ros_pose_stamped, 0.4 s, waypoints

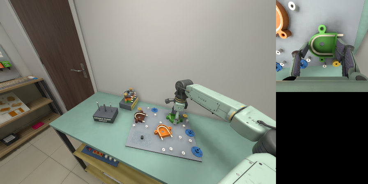R 756 -33 834, 0 0 -100, 100 10 0, 74. Base. Camera 239 34 1314, 79 32 -52, 37 -93 0
pose: {position: {x: 0.7557, y: -0.0332, z: 0.8338}, orientation: {x: -0.671, y: -0.741, z: 0.000, w: 0.000}}
gripper: {position: 0.0735}
base: {forward: 0.0000, left: 0.0000, turn_left: 0.000}

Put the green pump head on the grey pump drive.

pose: {position: {x: 0.7542, y: -0.0294, z: 0.8488}, orientation: {x: -0.673, y: -0.739, z: -0.001, w: 0.001}}
gripper: {position: 0.0635}
base: {forward: -0.0006, left: 0.0000, turn_left: 0.000}
